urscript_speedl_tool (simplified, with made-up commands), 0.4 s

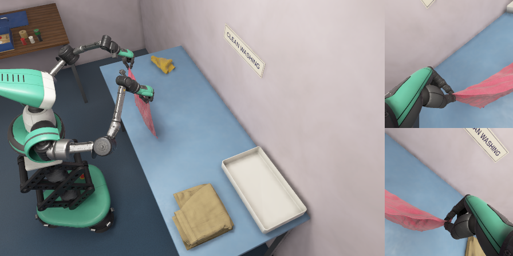R -221 1151 1130, 1 100 0, 90 -1 43, 0, tips 13 42 122, 17 50 124, 6 45 63, -10 43 56, -22 42 51. L -354 1153 1418, 1 100 0, -90 1 -43, 0, tips 15 -37 126, 17 -50 125, 6 -45 63, -10 -43 56, -22 -42 51. Base. Camera 2320, 2 77 63, 100 -2 0

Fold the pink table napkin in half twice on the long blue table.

right: speedl(in_tool([-0.001, -0.059, 0.001, 0.00, 0.00, 0.00]), a=5)
right: rq_move(254)
right: set_thumb([0.000, 0.000, 0.000])
right: set_index([0.000, 0.000, 0.000])
right: set_middle([0.000, 0.000, 0.000])
right: set_ring([0.000, 0.000, 0.000])
right: set_little([0.000, 0.000, 0.000])
left: speedl(in_tool([0.000, 0.061, 0.000, 0.00, 0.00, 0.00]), a=5)
left: rq_move(255)
left: set_thumb([0.000, 0.000, 0.000])
left: set_index([0.000, 0.000, 0.000])
left: set_middle([0.000, 0.000, 0.000])
left: set_ring([0.000, 0.000, 0.000])
left: set_little([0.000, 0.000, 0.000])
set_base([0.060, 0.002, 0.003])
